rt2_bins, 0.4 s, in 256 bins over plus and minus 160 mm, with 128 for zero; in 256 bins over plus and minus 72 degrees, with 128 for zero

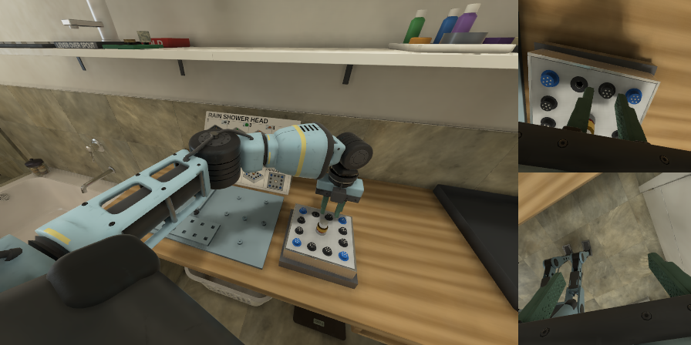R 315 -387 316, 0 0 -100, 0 -100 0, 110. L 597 63 101, 0 0 -100, 22 -98 0, 29. Base. Head 32 36. Camera 163 46 519, 69 43 -59, 53 -85 0

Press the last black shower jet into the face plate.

0 128 128 128 128 128 128 0 107 183 138 126 138 128 187 128 128 128 128 128
